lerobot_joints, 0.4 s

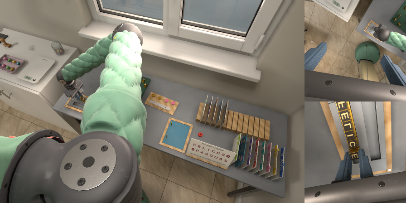R joints 76 -2 -125 79 81 -54 -164, 648 214 805, -1 0 -100, -95 31 0, 15. L joints 114 69 -100 112 102 -98 44, 678 426 1415, 0 0 -100, 0 -100 0, 110. Torso joints 914. Base. Camera 46 -337 1783, 51 7 -85, 7 -100 -4
{"right_j1.pos": 76.4, "right_j2.pos": -2.2, "right_j3.pos": -124.8, "right_j4.pos": 78.8, "right_j5.pos": 81.0, "right_j6.pos": -54.3, "right_j7.pos": -163.8, "right_grip.pos": 14, "left_j1.pos": 114.4, "left_j2.pos": 68.7, "left_j3.pos": -100.3, "left_j4.pos": 112.4, "left_j5.pos": 102.5, "left_j6.pos": -98.0, "left_j7.pos": 43.8, "left_grip.pos": 100, "t1.pos": 914.1, "forward.pos": 0.0, "left.pos": 0.0, "turn_left.pos": 0.0}

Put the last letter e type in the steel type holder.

{"right_j1.pos": 75.3, "right_j2.pos": -2.3, "right_j3.pos": -125.1, "right_j4.pos": 77.6, "right_j5.pos": 80.3, "right_j6.pos": -53.7, "right_j7.pos": -164.1, "right_grip.pos": 0, "left_j1.pos": 114.4, "left_j2.pos": 68.7, "left_j3.pos": -100.3, "left_j4.pos": 112.5, "left_j5.pos": 102.5, "left_j6.pos": -98.0, "left_j7.pos": 43.8, "left_grip.pos": 100, "t1.pos": 914.1, "forward.pos": 0.0, "left.pos": 0.0, "turn_left.pos": 0.0}
